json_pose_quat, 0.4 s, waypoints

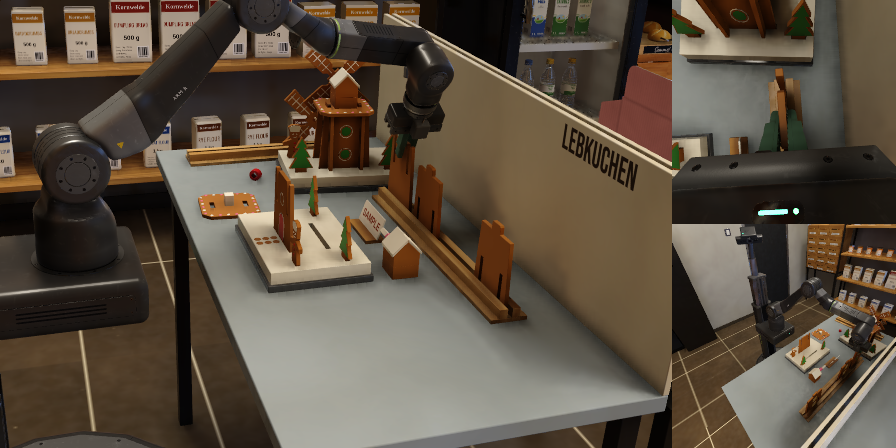R 749 118 139, 0 44 -90, 100 0 0, 8. Base. Camera -9 -1570 775, 31 86 -40, 95 -32 4
{"arm": {"position": [0.749, 0.118, 0.139], "rotation": [0.158, -0.690, -0.688, -0.160], "gripper": 0.008}, "base": [0.000, 0.000, 0.000]}

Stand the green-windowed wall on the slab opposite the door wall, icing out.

{"arm": {"position": [0.744, 0.109, 0.185]}}
